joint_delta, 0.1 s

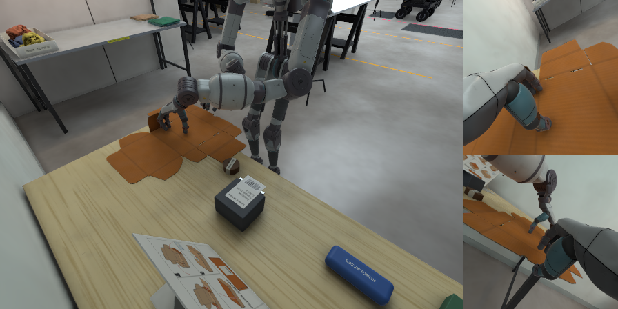R joints 4 27 -47 124 -46 -61 64, 476 -35 35, 52 -2 -85, 85 1 52, 41, tips 21 27 153, 30 89 154, 6 89 155. L joints 49 18 -45 79 59 -66 -35, 703 -35 22, -1 -1 -100, -35 94 -1, 77, tips 21 -9 153, 30 -106 155, 5 -107 154. Torso joints 553. Base. Camera 1155 769 643, -53 -52 -67, -69 73 -2

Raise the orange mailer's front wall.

R505501503503506499496499t500500500m500500500 L499499499494499504495485t501494500i500501500m500502500 T499 B500500500
